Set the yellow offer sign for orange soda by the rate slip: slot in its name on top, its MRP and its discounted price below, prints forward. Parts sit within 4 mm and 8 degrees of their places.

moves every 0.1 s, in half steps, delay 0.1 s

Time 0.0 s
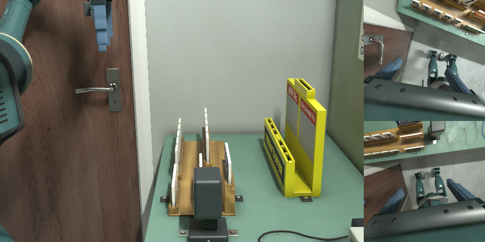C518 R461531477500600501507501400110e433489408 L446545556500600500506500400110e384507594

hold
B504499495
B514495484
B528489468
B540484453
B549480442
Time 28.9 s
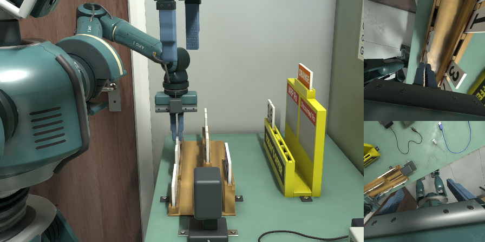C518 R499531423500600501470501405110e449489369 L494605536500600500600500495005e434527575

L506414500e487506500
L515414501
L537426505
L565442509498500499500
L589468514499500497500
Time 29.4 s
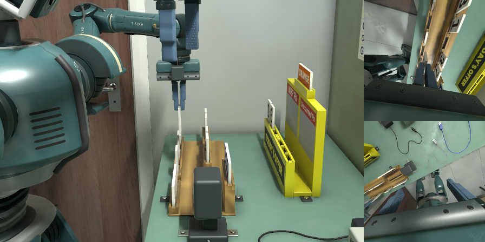C518 R499531423500600501470501405110e449489369 L500582537500600500600500495005e438529576

L601490516
L604502517
L604506517501500496500
L606508518
L606506518501500496500
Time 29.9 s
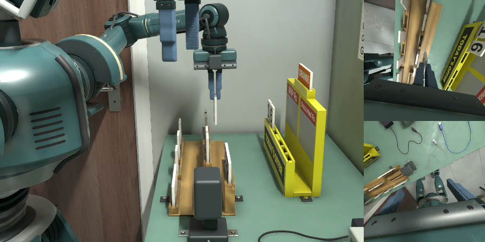C518 R499531423500600501470501405110e449489369 L526580541501600500600499495005e464542577

L603508517e609600470
L598510513
L594508505e589550450
L589508501e576522451
L573510499e552502464
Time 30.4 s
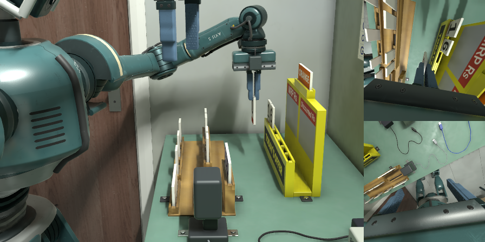C518 R499531423500600501470501405110e449489368 L552582543502600500600498496005e489560565

L551518500e530500477
L528520500e512496492
L513516500
L502510501
L500506500
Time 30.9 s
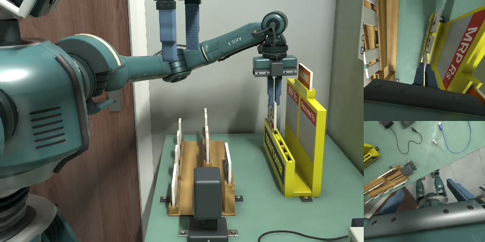C518 R499531423500600501470501405110e449489368 L562586543503600501600497495005e493559562

hold
L500502500
hold
hold
hold
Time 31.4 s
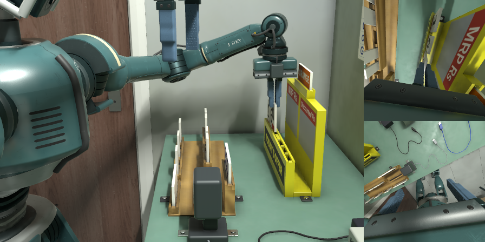C518 R499531423500600501470501405110e449489368 L562587543503600501600497495005e493559563

hold
L499498502
hold
L499500502
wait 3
L501506498
L503512497499500497500
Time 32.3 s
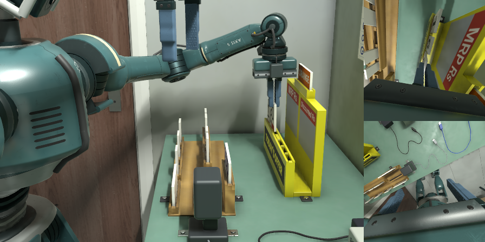C518 R499531423500600501470501405110e449489368 L562587543503600501600497495005e493559563

L503518497
L503518499
L500518500
L500516500
L500510500
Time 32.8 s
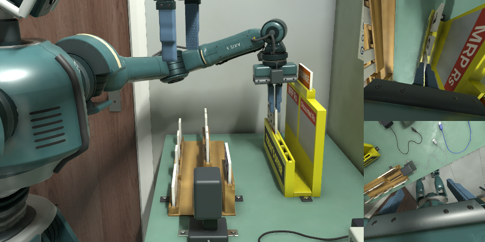C518 R499531423500600501470501405110e449489368 L562592543504600500600496495005e491560564

L500506500
L500504500
hold
hold
L500502500500500500519
hold
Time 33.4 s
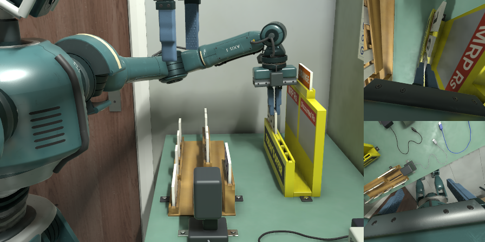C518 R499531423500600501470501405110e449489368 L562593543504600500600496495005e491561564

L500502500
hold
hold
hold
L500488500
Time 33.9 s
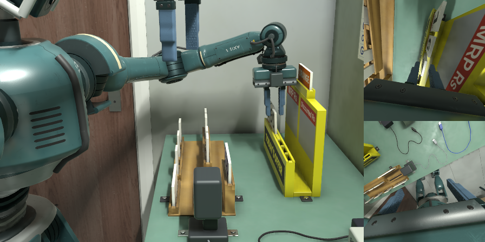C518 R499531423500600501470501405110e449489368 L562593543504600500600496495024e491561564

L498468499
L480458508
L449466524501500503500
L420482538
L407494544499500502500
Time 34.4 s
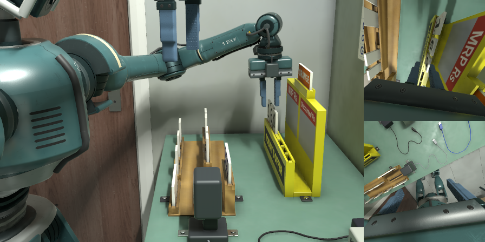C518 R499531423500600501470501405110e449489368 L555586546503600501600497495024e483556569

L402498547499500504500
L402500547
L402502545
L402504545499500502500e390436510
L413514540500500504500
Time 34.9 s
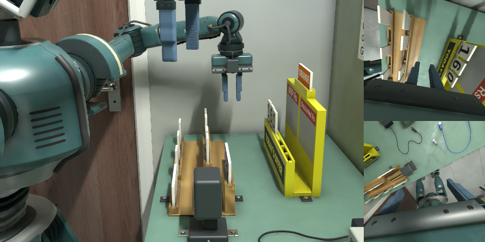C518 R499531423500600501470501405110e449489368 L532586557502600500600498495024e459541578

L430528534
L455540524
L476546512
L494548504
L500546500
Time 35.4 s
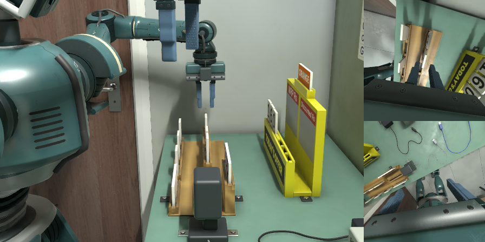C518 R499531423500600501470501405110e449489369 L515595565500600500600500495024e442533578

L500536500
L502520501
hold
hold
hold
